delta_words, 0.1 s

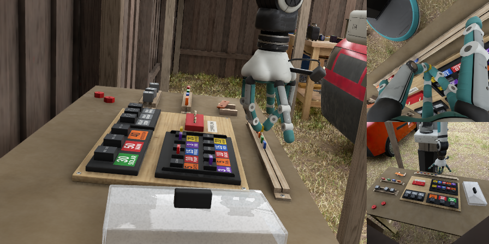R 177 219 839, 0 100 0, -100 0 3, 3, tips 0 -9 146, 103 -34 138, 6 7 147, -7 8 146, -104 -34 137. Base. Camera 1153, 2 26 96, 100 -8 0

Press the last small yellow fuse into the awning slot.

R left 44 up 5 away 11 tipaway 0 close 3t500511493i496502503m492490493r506492494l504501503
